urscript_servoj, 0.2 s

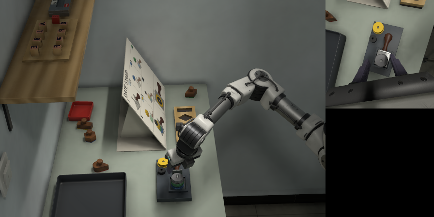R joints 50 109 -86 105 87 -99 -66, 765 -37 108, 22 -35 -91, -86 -50 -2, 53. Torso joints 505. Base. Camera 757 1282 1351, 3 -80 -60, -100 -2 -3
servoj([0.8725, 1.9009, -1.4947, 1.8329, 1.5173, -1.7207, -1.1498])
rq_move(133)
set_torso([0.505])
set_base([0.000, 0.000, 0.0000])

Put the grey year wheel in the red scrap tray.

servoj([0.8717, 1.8831, -1.5107, 1.8421, 1.4997, -1.7105, -1.1411])
set_base([0.000, 0.000, 0.0001])
